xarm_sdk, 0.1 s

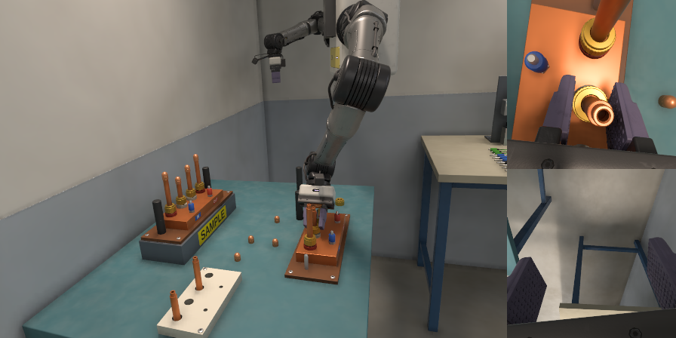R 308 -399 413, 0 0 -100, 0 -100 0, 94. L 219 469 76, 19 62 -77, 96 -28 1, 31. Base. Camera 291 1345 519, 9 -95 -30, -99 -7 -8
right.set_servo_cartesian([308.0, -398.6, 412.6, -180.0, 0.0, 0.0])
right.set_gripper_position(850)
left.set_servo_cartesian([219.2, 469.4, 75.7, 179.4, -40.1, 74.2])
left.set_gripper_position(277)
base.move(0.0, 0.0, 0.0)

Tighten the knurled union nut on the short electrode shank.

right.set_servo_cartesian([308.4, -398.6, 412.9, -180.0, 0.0, 0.0])
left.set_servo_cartesian([220.1, 469.0, 74.7, 179.4, -40.1, 43.7])
left.set_gripper_position(188)
base.move(0.0, -0.1, 0.0)
